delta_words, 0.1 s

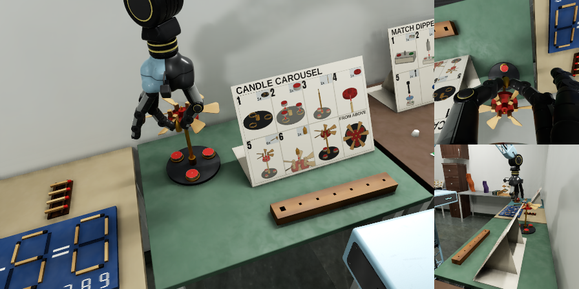R -137 395 567, -4 100 1, -100 -4 -4, 9, tips 0 -18 175, 30 97 175, 0 15 178, -30 95 176. Camera 653, -6 64 76, 100 10 0

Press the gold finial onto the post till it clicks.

R left 8 up 21 away 59 tipaway 0 close 9t500521490i500498501m500467483r500499500
